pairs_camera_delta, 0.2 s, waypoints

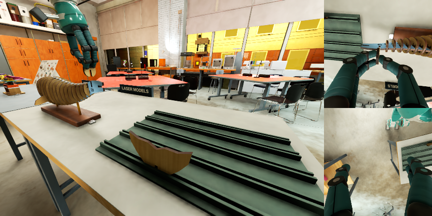R 368 -194 -253, 0 94 34, -75 -22 62, 126, tips 0 -75 146, 12 74 147, -12 74 147. L -237 -140 381, 13 90 41, -86 -10 50, 0, tips 0 8 144, 12 -9 146, -12 -9 146. Base. Head 41 20. Camera 1064, 0 -94 -34

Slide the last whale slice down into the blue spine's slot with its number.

L: position x=-2 y=+9 z=+4 rotation rx=+0.5 ry=+1.5 rz=-1.1 thumb thumb_x=+0 thumb_y=-22 thumb_z=-12 index index_x=+0 index_y=+19 index_z=-9 middle middle_x=+0 middle_y=+20 middle_z=-10 | base forward=+0 left=+0 turn_left=+0.0 | head pan=-0.1 tilt=+0.0
